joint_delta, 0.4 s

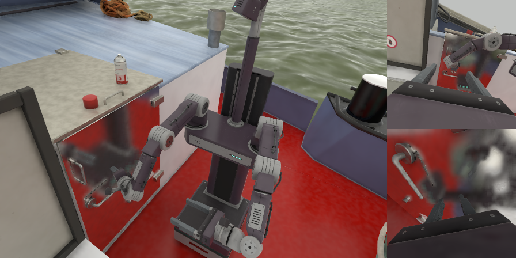R joints 3 91 48 -58 87 43, 432 -427 742, -40 -83 -38, 0 -41 91, 44. L joints 11 81 48 77 97 -131, 545 28 898, -4 -99 -10, -100 5 0, 88. Torso joints 580. Camera 1015 272 1639, -74 -36 -58, -48 87 7

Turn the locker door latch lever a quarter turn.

R500491510500499500500 L499493505501500502500 T460
